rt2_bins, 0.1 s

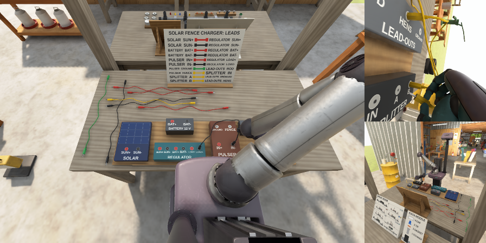R 224 -309 952, -60 -51 -61, 65 -76 0, 0, tips 18 35 106, 18 56 109, 6 46 63, -10 42 56, -22 42 51. Base. Head 0 62. Camera 6 153 1643, 47 0 -88, 0 -100 0

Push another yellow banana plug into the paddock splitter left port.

0 127 127 124 128 128 128 255 128 128 128 128 128 128 128 128 128 128 128 128 128 128 128 128 128 128 128 128
